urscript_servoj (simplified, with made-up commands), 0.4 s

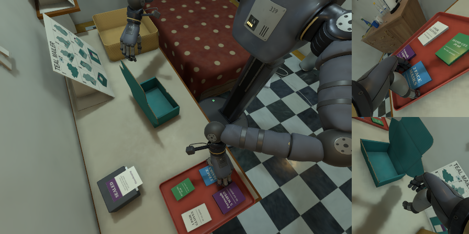R joints 47 68 -50 105 80 -57 -8, 529 -304 967, 0 0 -100, 79 61 0, 44, tips 15 18 124, 21 76 125, 4 76 125, -13 77 121, -27 78 110. L joints 67 47 -97 96 46 -97 139, 502 334 821, -1 0 -100, -14 -99 0, 77, tips 15 -1 124, 21 -93 125, 4 -94 125, -13 -94 122, -27 -91 108. Torso joints 731. Camera 714 338 1513, -27 -39 -88, -85 52 3
right: servoj([0.8270, 1.1812, -0.8645, 1.8339, 1.4013, -1.0003, -0.1341])
right: rq_move(139)
right: set_thumb([0.015, 0.018, 0.124])
right: set_index([0.021, 0.076, 0.125])
right: set_middle([0.004, 0.076, 0.125])
right: set_ring([-0.013, 0.077, 0.121])
right: set_little([-0.027, 0.078, 0.110])
left: servoj([1.1700, 0.8190, -1.6931, 1.6772, 0.8063, -1.6857, 2.4267])
left: rq_move(50)
left: set_thumb([0.015, -0.001, 0.124])
left: set_index([0.021, -0.093, 0.125])
left: set_middle([0.004, -0.094, 0.125])
left: set_ring([-0.013, -0.094, 0.122])
left: set_little([-0.027, -0.091, 0.108])
set_torso([0.731])

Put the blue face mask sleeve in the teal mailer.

right: servoj([0.8289, 1.1764, -0.8656, 1.8296, 1.3997, -1.0030, -0.1346])
right: rq_move(138)
right: set_thumb([0.016, 0.018, 0.124])
right: set_ring([-0.013, 0.076, 0.121])
right: set_little([-0.028, 0.078, 0.109])
left: servoj([1.1566, 0.8081, -1.6961, 1.6559, 0.7972, -1.6695, 2.4280])
left: rq_move(49)
left: set_little([-0.028, -0.095, 0.107])
